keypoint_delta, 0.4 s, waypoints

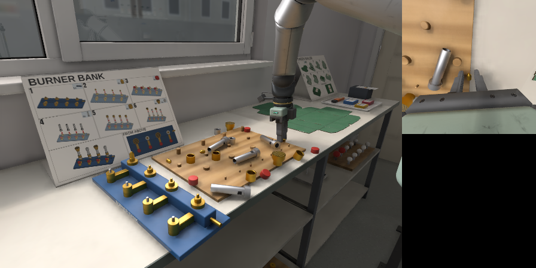R 304 335 836, 8 99 -7, 65 0 76, 24. Base. Camera 358, 0 36 93, 100 -1 0

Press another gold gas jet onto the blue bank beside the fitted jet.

R500500500516500518484500482 B500500500
